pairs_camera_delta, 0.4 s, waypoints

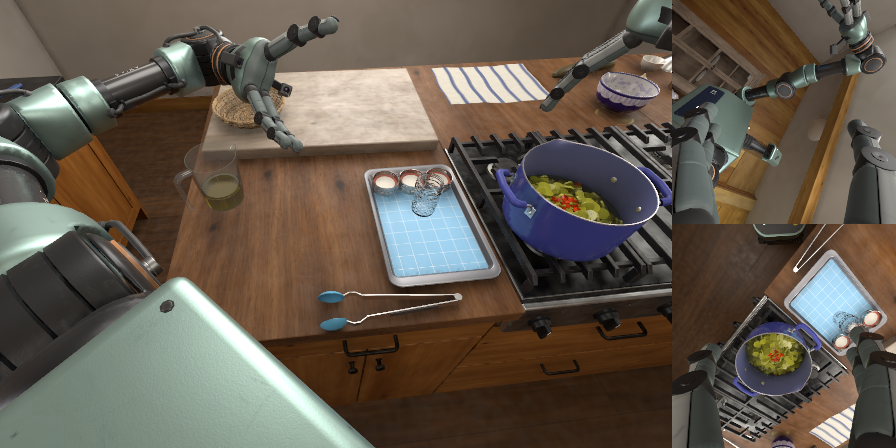R 351 -137 418, 0 64 77, -78 -48 40, 126, tips 0 -75 146, 12 74 147, -12 74 147. L -38 -175 422, 73 42 -53, 36 -91 -22, 126, tips 0 75 145, 12 -74 147, -12 -74 147. Camera 645, 0 -64 -77

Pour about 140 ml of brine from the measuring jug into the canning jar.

R: position x=-1 y=-1 z=+1 | L: position x=-48 y=-45 z=+19 rotation rx=-36.1 ry=+20.8 rz=-14.5
